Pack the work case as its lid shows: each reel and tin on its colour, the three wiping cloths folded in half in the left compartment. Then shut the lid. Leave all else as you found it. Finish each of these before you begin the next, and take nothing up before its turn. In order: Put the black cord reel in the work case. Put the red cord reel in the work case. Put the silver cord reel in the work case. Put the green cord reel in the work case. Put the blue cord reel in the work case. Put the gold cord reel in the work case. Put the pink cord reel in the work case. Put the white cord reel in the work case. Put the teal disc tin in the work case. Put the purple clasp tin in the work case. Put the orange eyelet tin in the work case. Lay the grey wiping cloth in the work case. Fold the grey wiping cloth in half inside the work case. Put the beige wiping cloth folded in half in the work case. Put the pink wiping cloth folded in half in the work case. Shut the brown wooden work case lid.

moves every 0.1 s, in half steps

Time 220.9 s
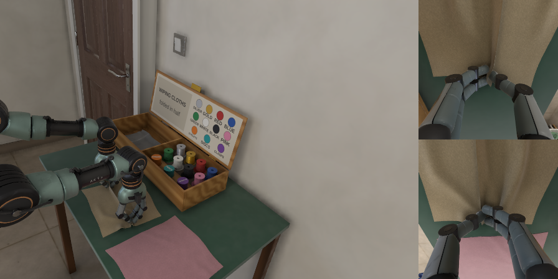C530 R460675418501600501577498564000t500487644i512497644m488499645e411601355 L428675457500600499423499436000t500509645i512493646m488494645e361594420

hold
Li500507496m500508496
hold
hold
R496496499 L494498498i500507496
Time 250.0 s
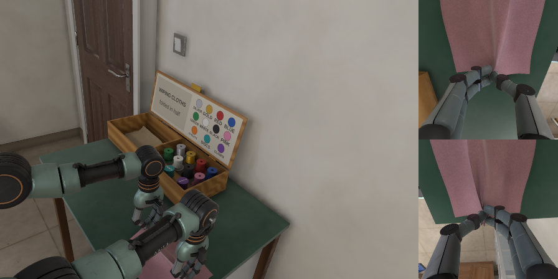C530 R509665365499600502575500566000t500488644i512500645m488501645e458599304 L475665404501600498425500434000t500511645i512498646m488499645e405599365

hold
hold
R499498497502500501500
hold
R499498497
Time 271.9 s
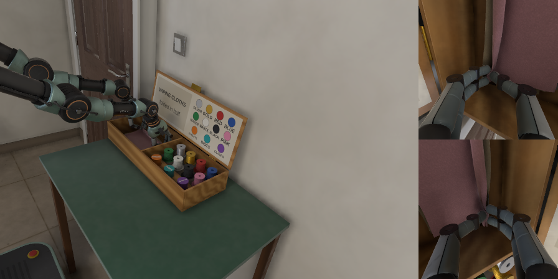C530 R472666523531590532567456560004t500487644i512508645m488508645e406589445 L438666562535590527433544441004t500513644i512492646m488492645e349591509

R502494501503500497500t500489502i500518502m500517502 L501494503503500497500t500511502i500483501m500483502
R500496500503500497500t500494501i500509501m500509501 L500494500t500506501i500490501m500491501
R500494500503500497500 L500494500503500497500i500496500m500497500
R502494501503500497500 L502494501504500495500
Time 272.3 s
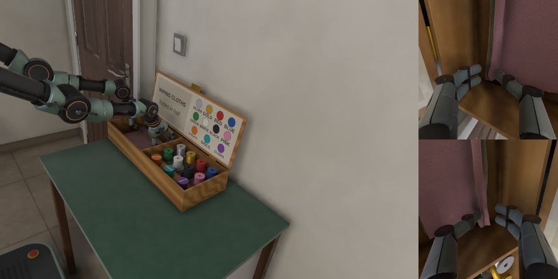C530 R472666524533588534566453559024t500479645i512520647m488520647e406590445 L439666562537588529434547442024t500521645i512480646m488480647e349592508

R503494503504500495500 L502496501504500495500
R503494503504500495500 L503496503504500495500
R502496501503500497500 L503496503
R502494501503500497500 L503494503503500497500
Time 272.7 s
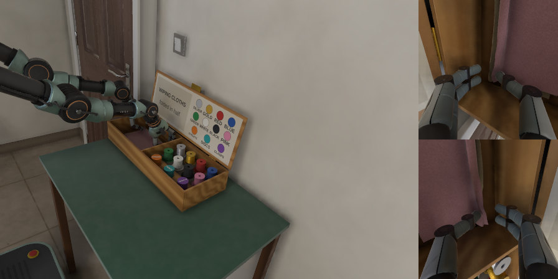C530 R474666525535586536565450557024t500479646i512520647m488520647e406590445 L440666563540586531435550443024t500521645i512480646m488480647e349592508

R502494501504500495500 L503494503504500495500
R500496500 L500496500
R500494500501500496500 L497494501501500496500
hold
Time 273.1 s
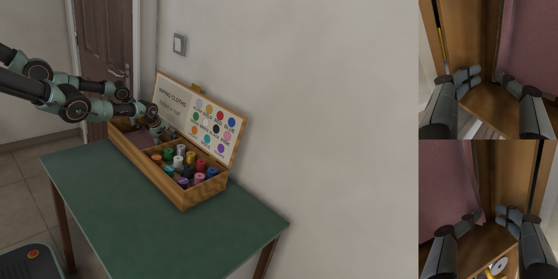C530 R475665526538585538563447556024t500479646i512520647m488520647e406590445 L441665564542585532437553444024t500521645i512479646m488480647e349592508

hold
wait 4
R496496494 L495496496
hold
hold
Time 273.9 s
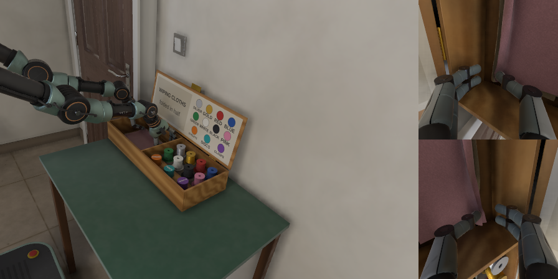C530 R475665526537585538563447557024t500479646i512520647m488520647e405591444 L441665564542585532437553444024t500521645i512479646m488480647e348593508

hold
hold
R495488496499500504500 L495488496499500502500
R493480495498500506500 L493480495496500505500
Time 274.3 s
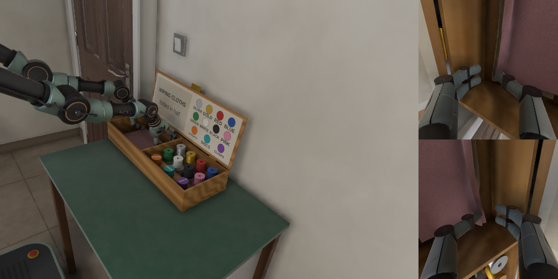C530 R474664526536586537564448557024t500479646i512520647m488520647e405591444 L440664564541585532436552443024t500521645i512479646m488480647e348593508

R492470493495498509500 L492472493491500507500
R489466489491498512500 L490464492490500509500
R486460486491500514500 L483462489488502510500
R479462481490500515500 L478462483485502511500
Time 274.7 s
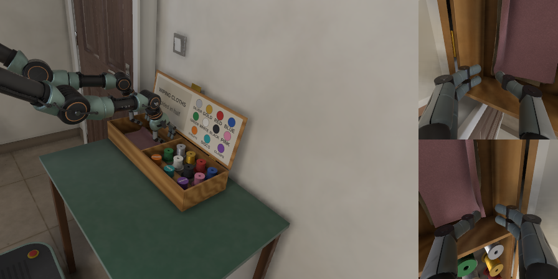C530 R472657524528590532568458560025t500479646i512520647m488520647e405591444 L438657562535590524432542440024t500521645i512479646m488480647e349593508

R472462477489498517500 L472462479484502515500
R469464474487498518500 L469462474484500515500
R467464473487500518500 L467462473484500515500
R466462472487500518500 L466466472483502517500
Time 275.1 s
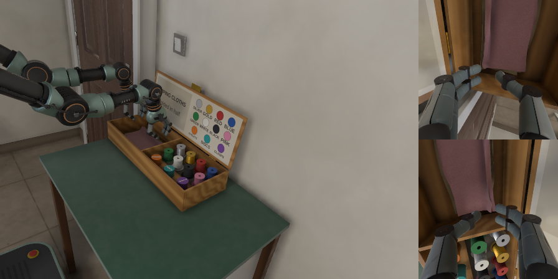C530 R466650518516596524572473564025t500479646i512520647m488520647e404592444 L432650556525596512428527436024t500521645i512479646m488480647e348593507

R464468470486498520500 L466468472483502517500
R463470469486498520500 L463470469484500515500i500501500
R462476464487500518500 L460476466484500515500
R458482463489500517500 L458482465486500514500
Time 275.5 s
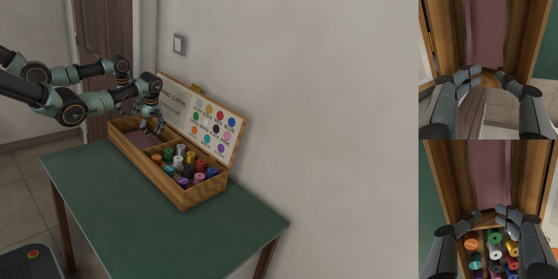C530 R458645511502599514574489566025t500479646i512520647m488520647e403593444 L424644549514599500426511434024t500521645i512480646m488480647e348594507

R461486466491500514500 L461484468487500512500
R467488473491500512500 L467488473488500510500
R477490481493500508500 L477492481493500508500
R483494487495500507500 L483496487495500507500
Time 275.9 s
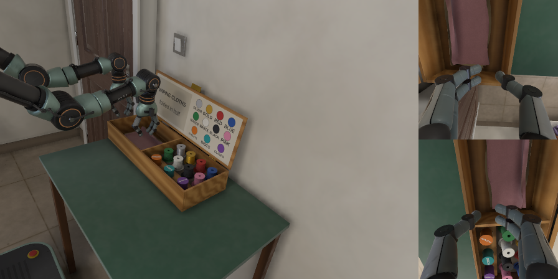C530 R452643506494599509575498566025t500479646i512520647m488520647e401595442 L417643544508599493425501434024t500521645i512480646m488480647e347596505

hold
R495498496
hold
hold
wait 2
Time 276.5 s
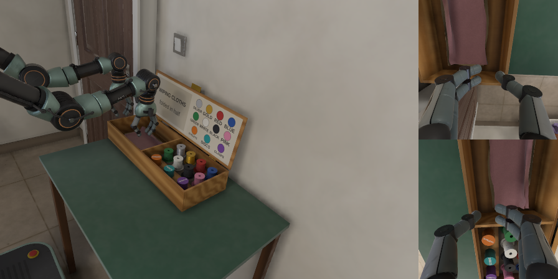C530 R451643505493599508575500566025t500479646i512520647m488520647e401596442 L417643544507599492425500434024t500521645i512480646m488480647e347596505

R500498500
R502498501 L498498499
R500498500
hold
hold
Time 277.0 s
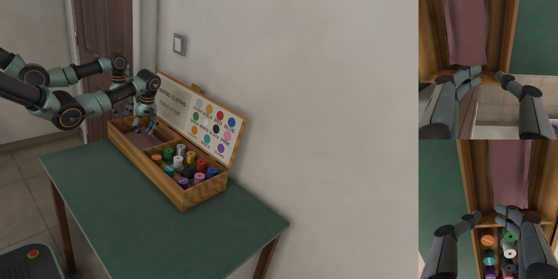C530 R451643506493599508575500566025t500479646i512520647m488520647e401595443 L417643544507599492425500434024t500521645i512480646m488480647e347596505

R501490498501500496500t500495500i500505500m500505500 L493496502501500498500
R504478500505500493500 L485492505501500496500
R507466498507500492500t500496500 L476488508504500495500
R511456500511500489500 L470482512504500495500
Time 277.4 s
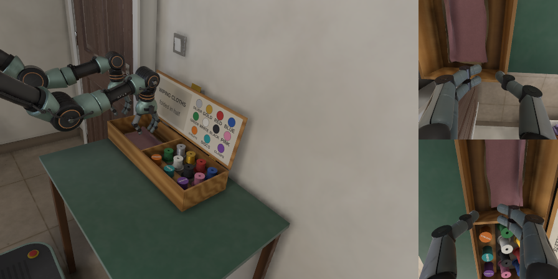C530 R452640506496599511575496566032t500475646i512524647m488524647e400596442 L415642545508599493425502434024t500521645i512480646m488480647e344599504

R515444499515500484500 L465480514507502494500
R519436501515500482500 L459478517507502492500
R524432505515500482500 L453478517507500492500
R531430509515500482500 L449480515507500492500
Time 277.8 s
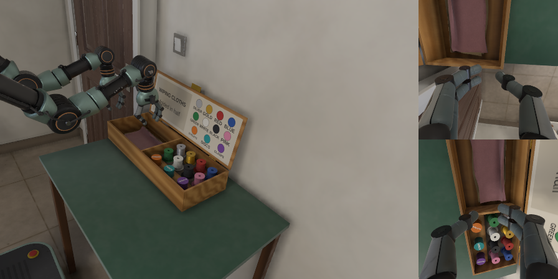C530 R457626507509597523573478565034t500474646i512525647m488525647e399598441 L406637549514599499425510434024t500521645i512480646m488480647e338605503

R538432512513500482500 L451484511507502492500
R541436515511502481500 L452486508510502491500
R542440518510502480500 L454490502511500489500
R544440521510502480500 L453494500513498488500
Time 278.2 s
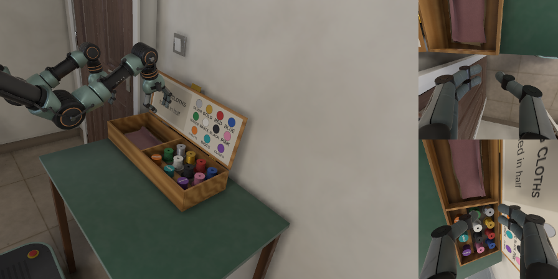C530 R467612511523592531569462561034t500474646i512525647m488525647e402594443 L396634551522597506426520436024t500521645i512480646m488480647e328612501

R544442521509502482500 L452494497514498486500
R546442519511502483500 L448496496514500486500
R546440519511504483500 L446496495513500488500
R544442521509504482500 L447496493513500488500
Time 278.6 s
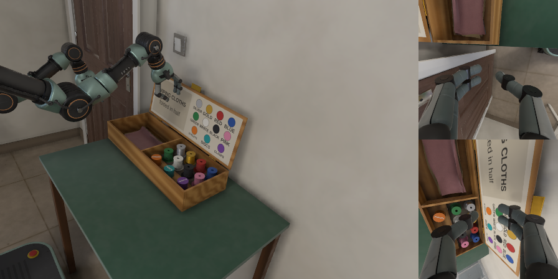C530 R476601515533587536565451558034t500474646i512525647m488525647e407588445 L387634551531594515429533438024t500521645i512480646m488480647e315619495

R544444521508502484500 L449496494513500488500
R538448519507502486500 L453498495511500489500
R533456515507502488500 L459498495510498491500
R527464512507500488500 L466498494510498491500
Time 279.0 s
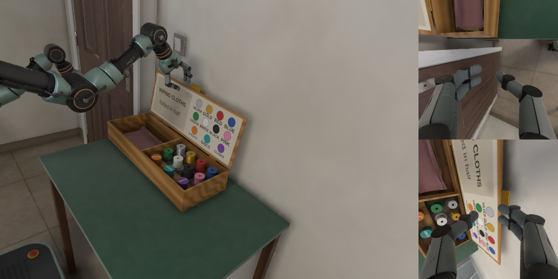C530 R486588521544580541560440553034t500474646i512525647m488525647e412581447 L375633550539589524433546442024t500521645i512480646m488480647e300622492

R519474507505500491500 L476496495507500494500
R512482502504502495500 L484496496504500495500
R506490500 L492498499
R501496498501500498500
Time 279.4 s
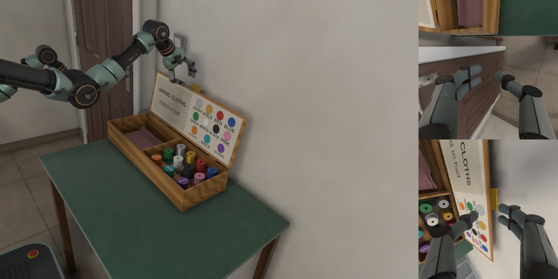C530 R489585522548577542558436551034t500474646i512525647m488525647e413578448 L372632549543586528435550443024t500521645i512480646m488480647e293623491

hold
hold
hold
hold
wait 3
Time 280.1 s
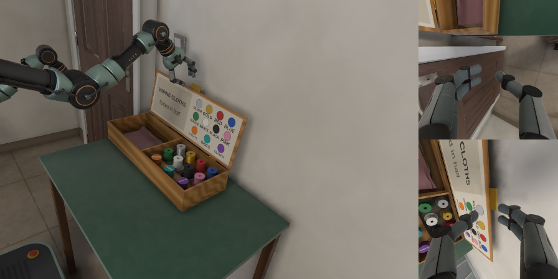C530 R490584522548576543557436551034t500474646i512525647m488525647e413579448 L372633549542586528435550443024t500521645i512480646m488480647e293623491

R503500503499500502500t500503500i500497500m500497500
R507504509499500504500t500504499i500497499m500497499
R514504514497500503500t500503500i500497500m500497500
R517506517496500505500t500505499i500496499m500496499
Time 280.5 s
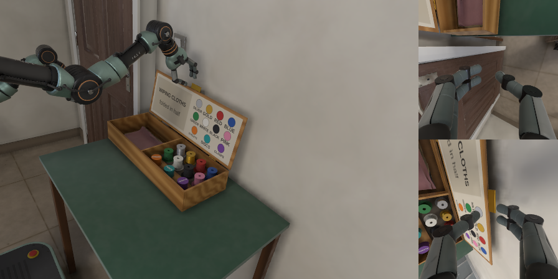C530 R492586525546579541559438552028t500477645i512522646m488522646e414575448 L372633549542586528435550443024t500521645i512480646m488480647e293623491

R519508522495500507500t500499500i500501500m500501500
R521512523495500507500t500499500i500501500m500500501
R518512520497500503500i500501501m500501501
R514510514497500501500
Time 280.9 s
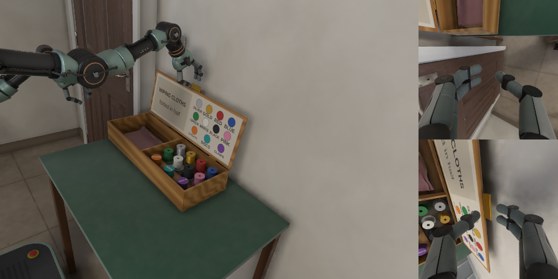C530 R496589530543582538561442554028t500477645i512522646m488522647e419563450 L372633549542586528435550443024t500521645i512480646m488480647e293623491

R511510511
R509508505
R506508502
R504506501
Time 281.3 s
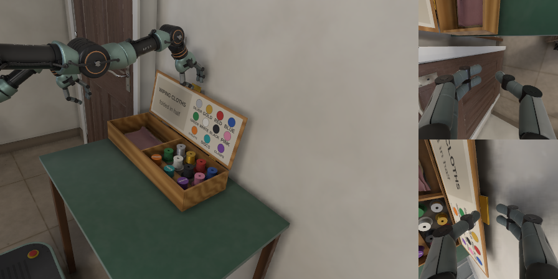C530 R499591532543582538561443555028t500477645i512522647m488522647e420555451 L372633549542586528435550443024t500521645i512480646m488480647e293623491

hold
R499498497
hold
hold
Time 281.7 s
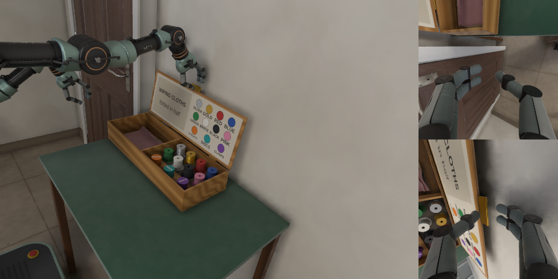C530 R499592533543582538561443554028t500477645i512522647m488522647e421553451 L372633549542586527435550443024t500521645i512480646m488480647e293623491

hold
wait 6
R496502494i500498499m500498499
R496508494502500501500t500505499i500494499m500495499
R497514497t500501500i500498499m500498499
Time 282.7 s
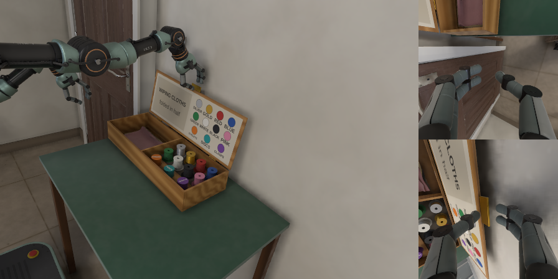C530 R499593532543582538561443554026t500478645i512520646m488521646e420554451 L372633549542586528435550443024t500521645i512480646m488480647e293623491

R497514497t500507498i500494498m500495498
R497514497t500499501i500501501m500501501
R495516496t500499501i500502501
R495510496m500502501
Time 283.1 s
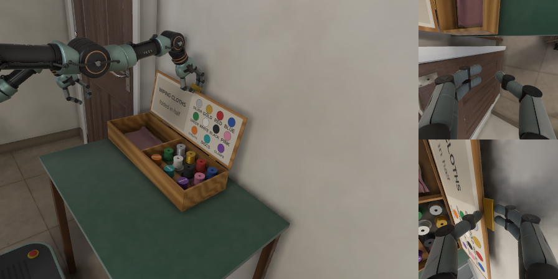C530 R499596533543582538561442554021t500481645i512518646m488519646e420555451 L372633549542586528435550443024t500521645i512480646m488480647e293623491

R495506496
R496500494
R493498491
R489496489503498499500
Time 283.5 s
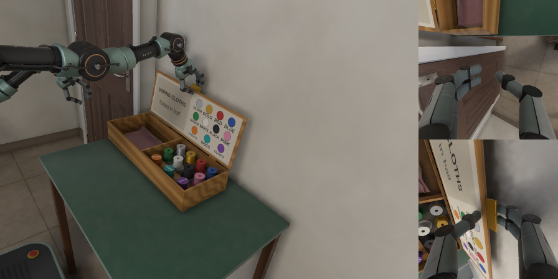C530 R499598532543582539561442554024t500479645i512520647m488520646e420558451 L372633549542586528435550443024t500521645i512480646m488480647e293623491

R486496486
R483496483
R479494481503498499500
R476494478
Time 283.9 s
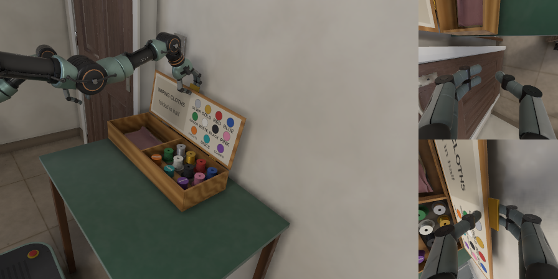C530 R496597530543581541560441554024t500479645i512520647m488520646e417569449 L372633549542586527435550443024t500521645i512480646m488480647e293623491

R473494475504498500500
R473496475506498500500
R471498474506498500500
R470498472506496500500
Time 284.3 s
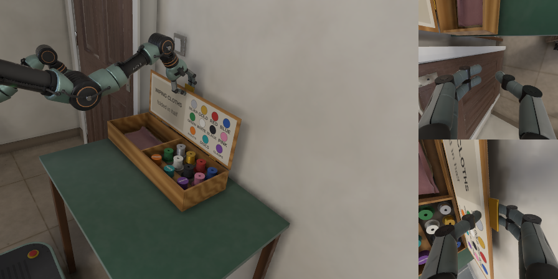C530 R491597525542579544559439552024t500479645i512520647m488520646e413581446 L372633549542586527435550443024t500521645i512480646m488480647e293623491

R468500471506494500500i500499499
R470502472508494501500
R470504472508496501500
R471504474506496500500i500499500
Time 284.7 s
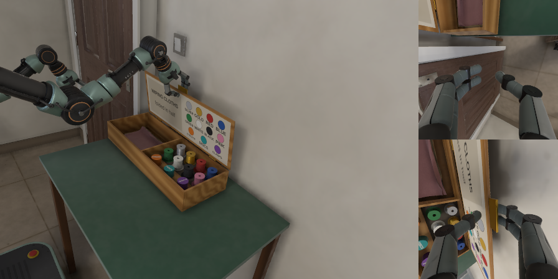C530 R484597519540576551557436551024t500479645i512520646m488520646e409591441 L372633549542586527435550443024t500521645i512480646m488480647e293623491

R471504474506496500500
R473506475507496498500
R475508476507496498500i500500501
R478506479506496500500
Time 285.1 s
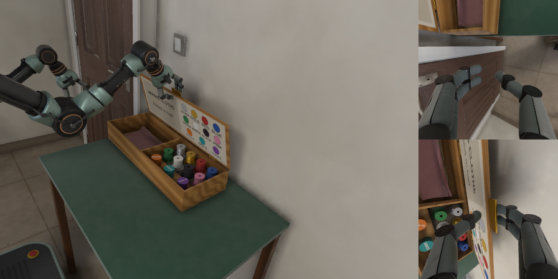C530 R478599514539573556555433549024t500479645i512520647m488520646e405598437 L372633549542586527435550443024t500521645i512480646m488480647e293623491

R481506482504496501500
R484506485502498501500i500500499
R487504489503498499500i500500499
R490502492503498499500
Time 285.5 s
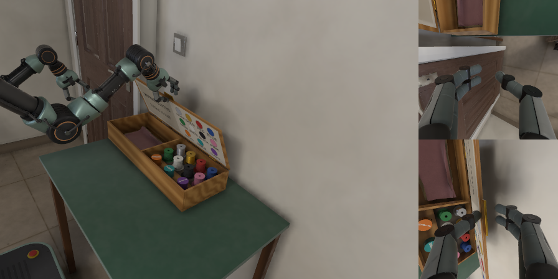C530 R475600511538572558554432549024t500479646i512520646m488520646e402602433 L372633549542586528435550443024t500521645i512480646m488480647e293623491

R493500495
R497500497502500501500
hold
hold
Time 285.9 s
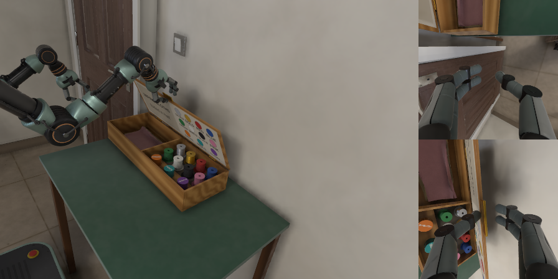C530 R474601510538571559554431548025t500479646i512520646m488520646e402603433 L372633549542586528435550443024t500521645i512480646m488480647e293623491

hold
R495500496t500503499i500499500m500499500
R492500493t500508498i500495499m500495499
R489502489503498499500t500513495i500491497m500491497
R486506486504496500500t500514494i500490496m500489496
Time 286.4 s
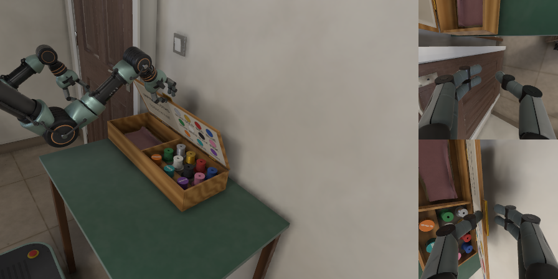C530 R473601509538571560554431548014t500485644i512516645m488516645e400605432 L372633549542586527435550443024t500521645i512480646m488480647e293623491

R481510482504496500500t500496502i500502501m500502501
R479512481505498498500t500490505
R474516478507498498500t500488505
R472518477507496498500
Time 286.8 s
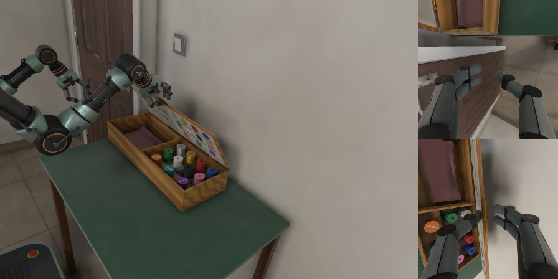C530 R468604506537568564552428546019t500481646i512517646m488517646e396610427 L372633549542586527435550443024t500521645i512480646m488480647e293623491

R471522474506496496500
R471524474508496496500
R471528474508496496500t500501499
R473528475508496496500t500502499
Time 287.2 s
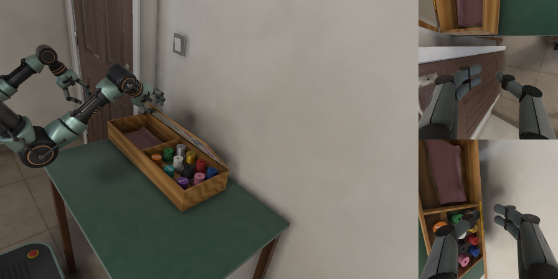C530 R462610500537563568549425544023t500477647i512518646m488518646e389616418 L372633549542586527435550443024t500521645i512480646m488480647e293623491

R473530475508498496500t500503499
R474530478506498496500t500503499
R474534479506498496500t500504499
R477534481506498496500
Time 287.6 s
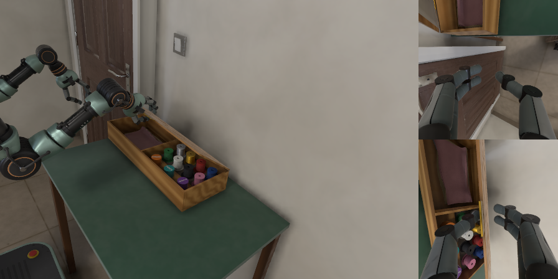C530 R457617496537559572546421541022t500479646i512518646m488518646e381620410 L372633549542586528435550443024t500521645i512480646m488480647e293623491

R479534481505498498500t500504499
R479536481505496498500
R481538482506498496500
R481538482504500495500t500503499
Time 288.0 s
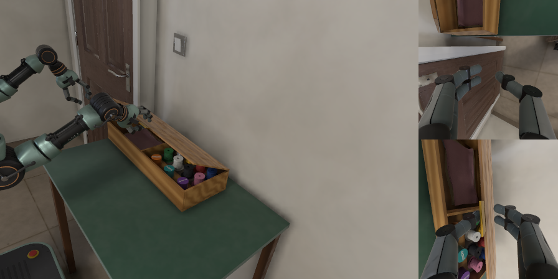C530 R453625492537555575544419538020t500480646i512518646m488518646e374623401 L372633549542586527435550443024t500521645i512480646m488480647e294623491

R482538485504500495500
R483538487504500495500t500503499
R487538489504500495500
R489534489
